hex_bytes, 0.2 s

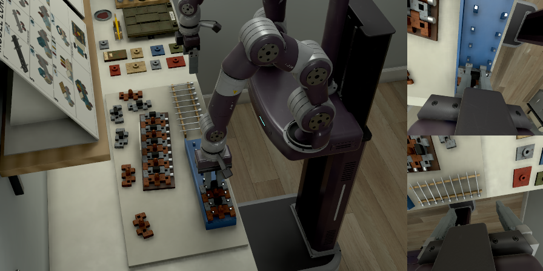R -48 1185 1486, 0 100 0, -22 0 98, 94. L 24 1255 1021, 1 100 0, 98 -1 21, 21. Base. Camera 1331, 0 72 69, 100 0 0

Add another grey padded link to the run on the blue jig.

8008008008008008000007FD800827800800800FFF800800800
